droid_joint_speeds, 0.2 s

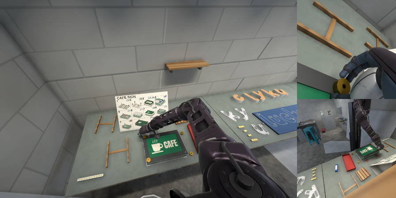R joints 67 42 -124 73 -21 11 91, 474 -190 894, -1 -1 -100, 54 84 -1, 27, tips 14 19 104, 20 58 105, 5 59 105, -8 34 52, -18 33 46. Torso joints 879. Base. Head -28 42. Camera 125 -43 1607, 66 -34 -67, -47 -89 0

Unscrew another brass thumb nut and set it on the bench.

[0.17, -0.02, -0.41, 0.85, 1.00, -2.09, 0.91, 0.67, -0.006, -0.003, 0.000, 0.000, 0.000, 0.000, 0.000, 0.000, 0.000, 0.000, 0.000, 0.007, 0.000, 0.000, 0.005, 0.000, 0.000, 0.000, 0.00, 0.00, 0.00]
